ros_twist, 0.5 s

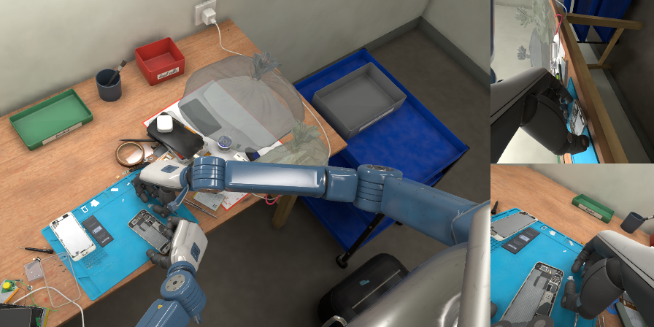R 754 104 4, -5 26 -96, 98 22 1, 9, tips 24 45 154, 25 88 156, 9 62 106, -14 57 94, -30 55 85. L 638 126 20, 72 19 -66, -26 96 0, 55, tips 21 -14 177, 22 -119 178, 9 -62 106, -14 -57 94, -30 -56 85. Camera 178 408 1323, 35 -40 -85, -59 -79 13

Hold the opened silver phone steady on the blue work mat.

right_twist: {linear: {x: 0.001, y: 0.000, z: -0.001}, angular: {x: 0.01, y: 0.00, z: 0.00}}
right_gripper: {position: 0.009}
right_thumb: {thumb_x: 0.000, thumb_y: 0.000, thumb_z: 0.000}
right_index: {index_x: 0.000, index_y: 0.000, index_z: 0.000}
right_middle: {middle_x: 0.000, middle_y: 0.000, middle_z: 0.000}
right_ring: {ring_x: 0.000, ring_y: 0.000, ring_z: 0.000}
right_little: {little_x: 0.000, little_y: 0.000, little_z: 0.000}
left_twist: {linear: {x: -0.001, y: 0.000, z: -0.004}, angular: {x: 0.00, y: 0.00, z: 0.00}}
left_gripper: {position: 0.054}
left_thumb: {thumb_x: 0.000, thumb_y: 0.000, thumb_z: 0.000}
left_index: {index_x: -0.001, index_y: 0.004, index_z: 0.000}
left_middle: {middle_x: 0.000, middle_y: 0.000, middle_z: 0.000}
left_ring: {ring_x: 0.000, ring_y: 0.000, ring_z: 0.000}
left_little: {little_x: 0.000, little_y: 0.000, little_z: 0.000}
